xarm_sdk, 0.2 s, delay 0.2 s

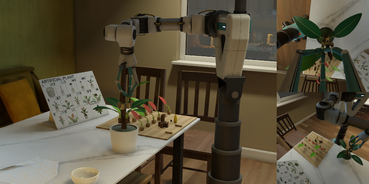R 467 -81 277, -5 -20 -98, 65 -75 12, 4, tips 0 -8 199, 8 4 199, -7 4 199. Base. Camera 656 1736 698, -13 -97 -22, -99 13 1
arm.set_servo_cartesian([466.8, -81.4, 277.3, 173.2, 9.5, 39.9])
arm.set_gripper_position(19)
arm.move_thumb(0.0, -8.0, 199.3)
arm.move_index(7.9, 4.3, 199.0)
arm.move_middle(-6.7, 4.3, 198.9)
base.move(0.0, 0.0, 0.0)

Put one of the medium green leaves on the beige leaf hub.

arm.set_servo_cartesian([466.4, -79.9, 274.1, 173.6, 9.9, 38.5])
arm.set_gripper_position(0)
arm.move_thumb(1.0, -1.0, 197.2)
arm.move_index(0.1, -1.1, 196.0)
arm.move_middle(-1.1, -0.1, 196.7)
base.move(0.0, 0.1, 0.0)
